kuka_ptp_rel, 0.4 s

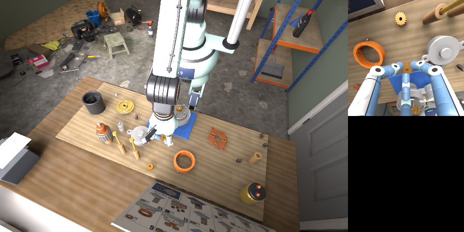R joints -9 33 93 -2 44 145, 513 89 877, 1 0 -100, -70 -71 -1, 18, tips 0 -15 146, 16 10 147, -15 8 146. Torso joints 251. Base. Camera 782 206 1438, -54 -17 -82, -36 93 4

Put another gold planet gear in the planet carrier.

PTP_REL {A1 -3.84, A2 -11.79, A3 13.28, A4 -0.93, A5 -1.36, A6 4.50}
GRIP(2.9)
